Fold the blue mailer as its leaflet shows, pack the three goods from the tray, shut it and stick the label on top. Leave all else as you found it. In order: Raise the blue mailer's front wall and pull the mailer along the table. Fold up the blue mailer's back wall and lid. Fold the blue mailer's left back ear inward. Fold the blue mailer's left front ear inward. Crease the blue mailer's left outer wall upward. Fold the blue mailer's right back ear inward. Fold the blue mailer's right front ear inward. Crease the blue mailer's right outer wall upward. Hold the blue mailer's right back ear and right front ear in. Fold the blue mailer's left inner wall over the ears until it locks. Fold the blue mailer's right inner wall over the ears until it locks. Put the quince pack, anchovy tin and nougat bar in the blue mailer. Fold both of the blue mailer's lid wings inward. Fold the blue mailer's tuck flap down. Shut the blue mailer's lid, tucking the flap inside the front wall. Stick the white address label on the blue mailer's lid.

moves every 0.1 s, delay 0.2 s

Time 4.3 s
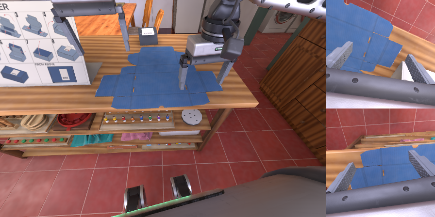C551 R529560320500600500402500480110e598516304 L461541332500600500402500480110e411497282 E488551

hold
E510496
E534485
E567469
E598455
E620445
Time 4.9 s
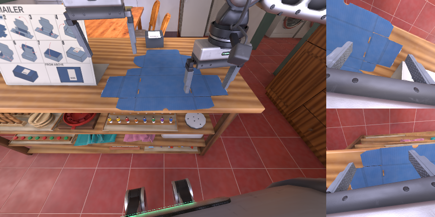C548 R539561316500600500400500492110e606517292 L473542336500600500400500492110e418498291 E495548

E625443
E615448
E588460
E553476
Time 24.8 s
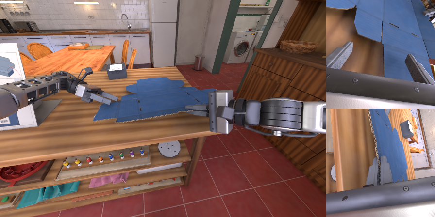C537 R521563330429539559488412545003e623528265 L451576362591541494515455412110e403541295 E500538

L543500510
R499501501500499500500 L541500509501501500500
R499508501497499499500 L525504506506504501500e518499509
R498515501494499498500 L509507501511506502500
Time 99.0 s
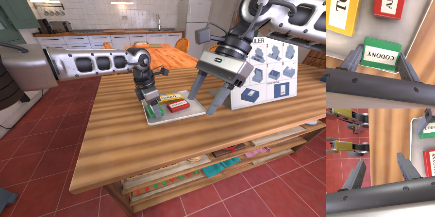C537 R525550316464591481454500589065e607516294 L492576347520598508538500407068e431517291 E486538

L476464477
L471470472500502500500
R499501503500500499505 L468475469499503500500
R493503520502500496500 L466480467499503500500
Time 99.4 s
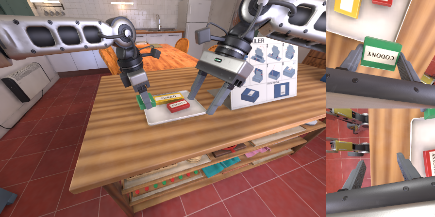C537 R525550317464591481454500589065e607516294 L482560337520598508537501407068e418508283 E486538

R487506539504501493500 L465483467e464490472
R484509547504501491500 L464486467499502500500e465492469
R485511548505501491500 L464488466499503501500
R485514548506501490500 L464491465500503501500
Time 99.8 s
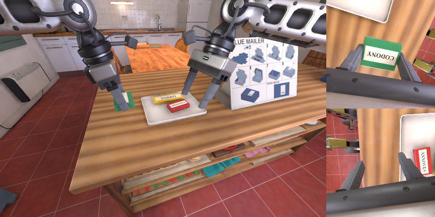C537 R521552330472595485455501589070e597513302 L467552323520598507534500406068e402503271 E486538

R486518546507501488500e458493521 L464493465500502500500
R488524542508502486500e458495518 L463494465499502500500
R491529536508502486500e462500515 L463497465499503500500
R494532525506501489500e473505511 L464502465499505500500
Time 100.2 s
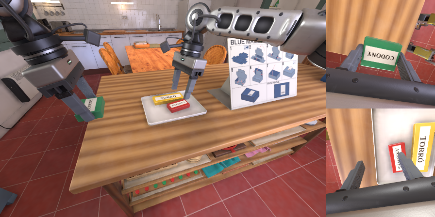C537 R515560350489599494456501590070e580510312 L451548308520598507530501405068e388505256 E486538

R497530514504500494500 L467505468499505500500
R499519506502500497500 L480504480
L493502493
L499501500500501501500
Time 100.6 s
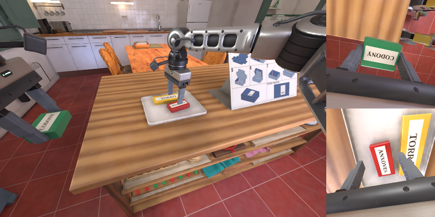C537 R513572357500600499457501590070e572513315 L438550295521598506525500403068e378512241 E486538

hold
L500500500
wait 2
L500499500
hold
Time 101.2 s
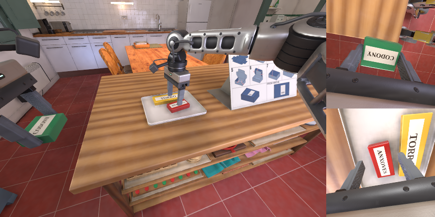C537 R513572357500600500457500590070e571513315 L438550295520598505524500403068e378512241 E486538

L500499500
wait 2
R500514501500500500496
R500526501
R500528501
R500521500
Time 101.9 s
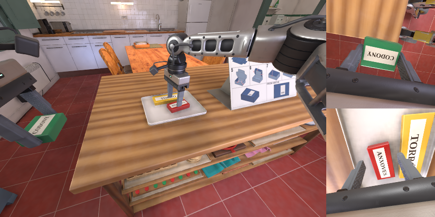C537 R513577357500600500457500590066e571515316 L438550295520598505524500403068e378512241 E486538

R500512500
hold
hold
R500499500500499500496
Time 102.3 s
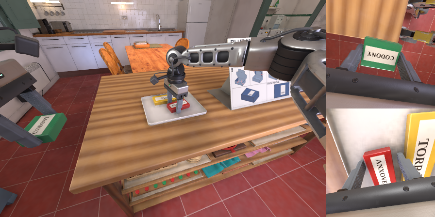C537 R513583357500600500457500590066e571518317 L438550295520598505524500403068e378512241 E486538

hold
R500500500500500500496
hold
R500500500500500500496
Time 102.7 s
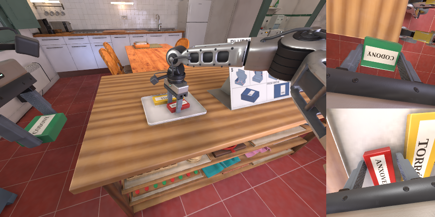C537 R513583357500600500456500590058e571518317 L438550295520598505524500403068e378512241 E486538

hold
R500500500500500500496
hold
R500500500500500500496
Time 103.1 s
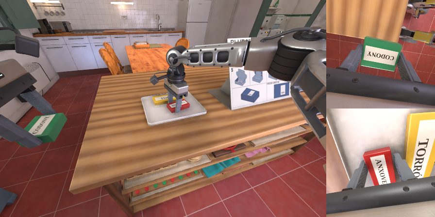C537 R513583357500600500456500590050e571518317 L438550295520598505524500403068e378512241 E486538

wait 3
R500499500
R500494500
R500487501
R500475507500502501500
R499468515500504500500
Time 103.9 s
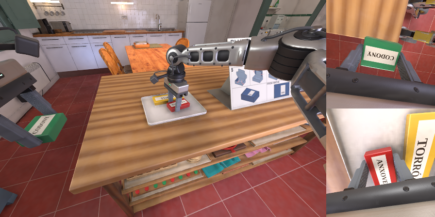C537 R513581358500600500456500590050e571517317 L438550295520598505524500403068e378512241 E486538

R497473527500506500500
R496486535500508500500
R497504534500508500500
R498517527501506500500
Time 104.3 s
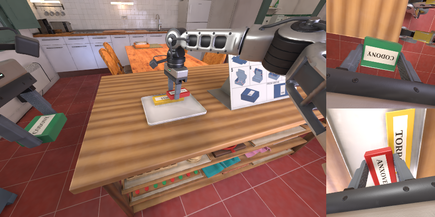C537 R512570368500600499464501593050e563515318 L438550295520598505524501403068e378512241 E486538

R499521516501504499500
R499519507
R500511502
R500504501501500500517
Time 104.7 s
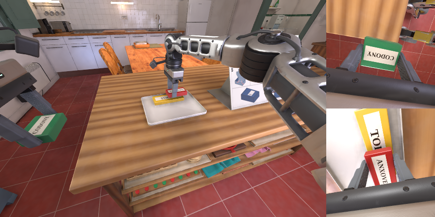C537 R511578376500600500470501596050e556521320 L438550295520598505524500403068e378512241 E486538

hold
hold
hold
hold
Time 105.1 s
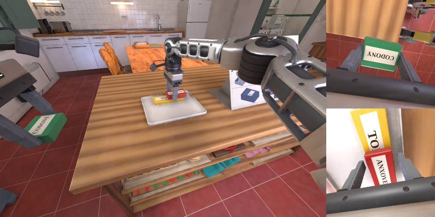C537 R511579376500600500470500596067e556521320 L438550295520598505524500403068e378512241 E486538

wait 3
R500504500
R500509500
R501511500
R500510500
R500506500
hold
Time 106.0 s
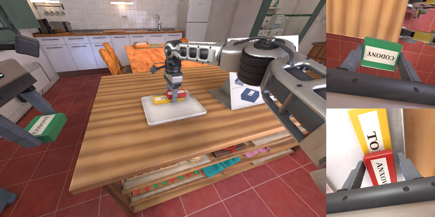C537 R511582376500600500470500596067e557523320 L438550295520598505524500403068e378512241 E486538

hold
R500500500500500500496
hold
R500500500500500500496
